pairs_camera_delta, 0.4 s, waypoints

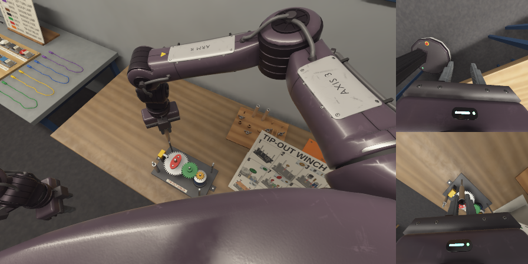R -118 -8 644, 0 50 87, 95 -28 16, 15. L -450 248 612, 0 50 87, -48 -76 44, 41. Base. Head -10 60. Camera 1616, 0 -50 -87

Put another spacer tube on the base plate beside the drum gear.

R: position x=+0 y=+4 z=+4 grip=-15 | base forward=+0 left=+0 turn_left=+0.0
